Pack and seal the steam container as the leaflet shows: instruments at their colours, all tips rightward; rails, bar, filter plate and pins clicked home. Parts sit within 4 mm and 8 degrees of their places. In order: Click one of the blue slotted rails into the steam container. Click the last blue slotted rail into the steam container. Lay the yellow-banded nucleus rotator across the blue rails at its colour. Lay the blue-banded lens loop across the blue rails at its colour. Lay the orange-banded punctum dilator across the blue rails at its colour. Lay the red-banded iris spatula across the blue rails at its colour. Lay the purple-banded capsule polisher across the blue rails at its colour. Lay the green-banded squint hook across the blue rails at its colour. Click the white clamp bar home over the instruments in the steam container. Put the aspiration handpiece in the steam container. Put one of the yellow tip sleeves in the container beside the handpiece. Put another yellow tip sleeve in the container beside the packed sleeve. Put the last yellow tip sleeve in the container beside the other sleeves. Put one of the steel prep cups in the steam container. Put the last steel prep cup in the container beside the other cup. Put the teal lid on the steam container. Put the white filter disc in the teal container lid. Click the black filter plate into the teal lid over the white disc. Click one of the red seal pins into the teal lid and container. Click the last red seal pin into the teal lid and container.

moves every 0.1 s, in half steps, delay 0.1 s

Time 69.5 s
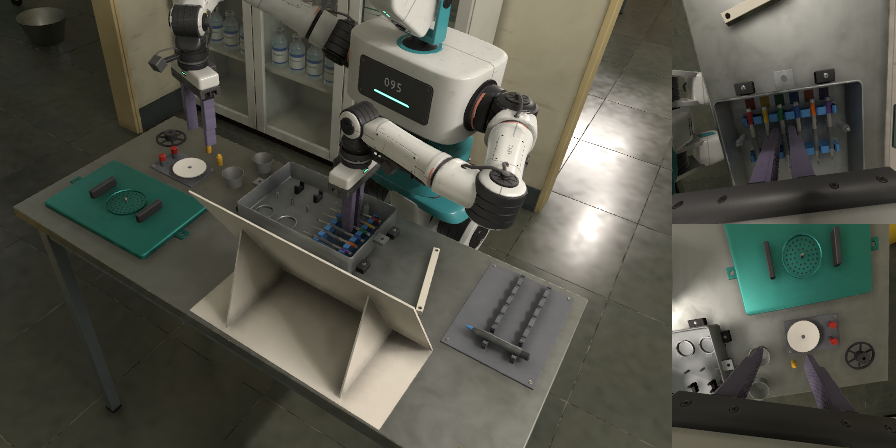C541 R434686532500600500437500577070e444621607 L520712489500600500445500416013e576649439

L501490498
L503472497
L508458493500506500524
L515448487500514500500
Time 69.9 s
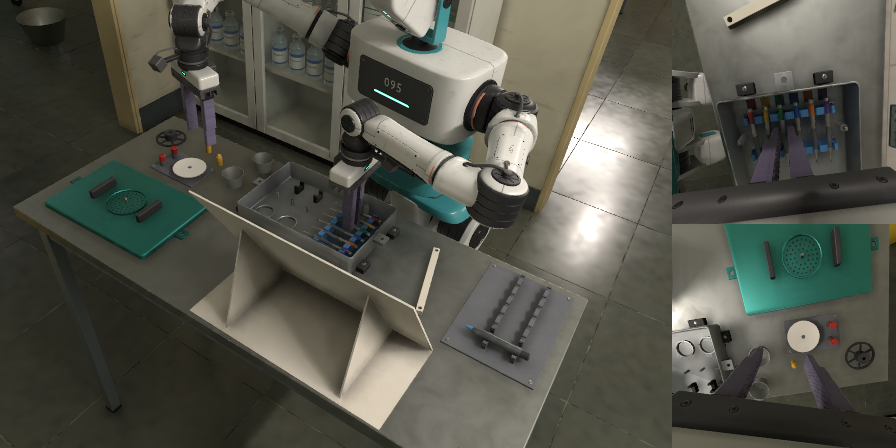C541 R434686532500600500437500577070e444621607 L520709489500600500445500416013e576647439

L522452481500522500500
L525464478500530500500
L529474477500536500500
L530480474500538500500
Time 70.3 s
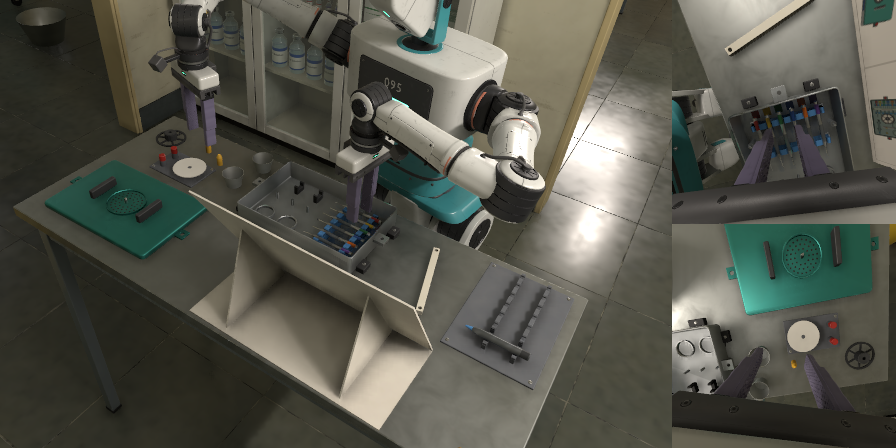C541 R434686532500600500437500577070e444621607 L524699485500600500432500426037e582644438

L535484469499536498500
L540486467499536498500
L544490464499536498500e557500496
L547494461500536500500
